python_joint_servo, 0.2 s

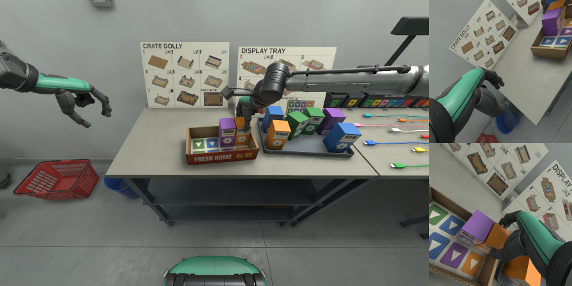R joints 117 41 -113 105 66 -57 67, 572 -106 98, -1 0 -100, 99 12 -1, 55, tips 15 12 124, 24 82 125, 7 81 125, -10 42 56, -22 42 51. L joints 109 88 -87 112 96 -64 -1, 488 341 187, 0 0 -100, -90 44 0, 42, tips 15 -19 124, 24 -75 125, 7 -75 125, -10 -40 66, -21 -39 59. Torso joints 212. Base. Head 0 38. Camera 157 0 439, 68 0 -74, 0 -100 0
right.servo_j([2.048, 0.724, -1.977, 1.837, 1.149, -0.999, 1.174])
right.gripper.move(0.055)
right.move_thumb(0.015, 0.012, 0.124)
right.move_index(0.024, 0.082, 0.125)
right.move_middle(0.007, 0.081, 0.125)
right.move_ring(-0.010, 0.042, 0.056)
right.move_little(-0.022, 0.042, 0.051)
left.servo_j([1.905, 1.529, -1.526, 1.963, 1.670, -1.121, -0.011])
left.gripper.move(0.042)
left.move_thumb(0.015, -0.019, 0.124)
left.move_index(0.024, -0.075, 0.125)
left.move_middle(0.007, -0.075, 0.125)
left.move_ring(-0.010, -0.040, 0.066)
left.move_little(-0.021, -0.039, 0.059)
torso.move(0.212)
base.move(0.000, 0.000, 0.000)
head.move(0.001, 0.664)

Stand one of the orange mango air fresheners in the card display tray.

right.servo_j([2.041, 0.724, -1.979, 1.835, 1.142, -0.996, 1.176])
right.gripper.move(0.054)
right.move_thumb(0.015, 0.011, 0.124)
right.move_index(0.024, 0.083, 0.125)
right.move_middle(0.007, 0.082, 0.126)
right.move_ring(-0.011, 0.042, 0.057)
right.move_little(-0.021, 0.042, 0.051)
left.servo_j([1.905, 1.526, -1.526, 1.961, 1.669, -1.121, -0.010])
left.move_thumb(0.015, -0.018, 0.124)
